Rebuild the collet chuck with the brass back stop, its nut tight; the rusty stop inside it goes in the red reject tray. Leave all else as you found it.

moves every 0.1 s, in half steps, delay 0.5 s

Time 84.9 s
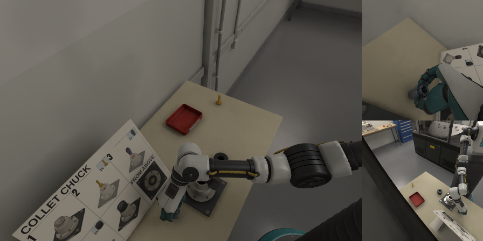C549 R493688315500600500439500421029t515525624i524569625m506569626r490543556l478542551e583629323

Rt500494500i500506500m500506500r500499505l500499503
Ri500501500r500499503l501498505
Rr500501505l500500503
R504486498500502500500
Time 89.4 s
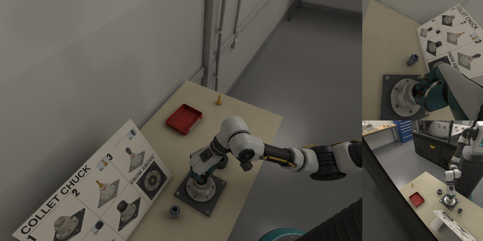C549 R517676339500600500407500462007t515530625i524552626m506552625r490540566l478539560e613654338

R500448498500504502500r500500497
R502440498500508500500r500500497l500500498
R501440506500512502500r500501497l500500498
R500446518501514506500
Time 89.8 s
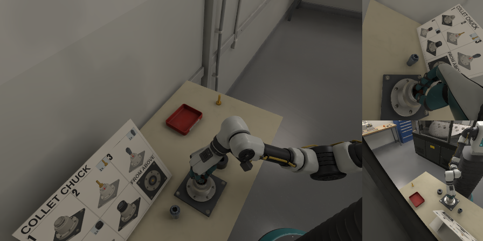C549 R518675339500600500407500463004t515534624i524553625m506554625r490540563l479540557e613654338

R499462542502516514500r500501497l500501498
R496476566503518523500
R496486586505522529500
R494490596506524531500r500501499l500501498
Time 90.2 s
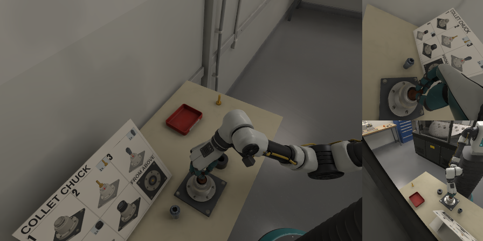C549 R517665339499600500406499467003t515535624i524552625m506553624r490540560l479540554e610652338

R494494596508524531500
R493494592510524531500
R491496592509524529500m500495498r500501499
R490498598507524523500
